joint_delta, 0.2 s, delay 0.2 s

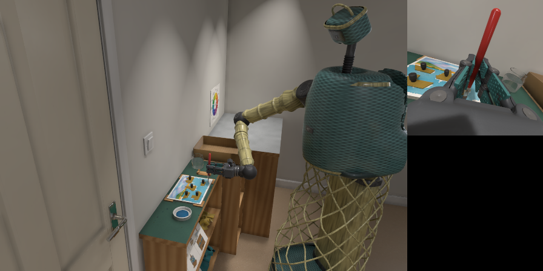R joints 43 50 88 122 -39 107 106, 631 -270 116, 87 -50 -5, -50 -87 0, 12. Torso joints 795. Camera 1033 1161 944, -23 -89 -38, -97 24 1

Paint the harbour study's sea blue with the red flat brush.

R495529494515501491516488
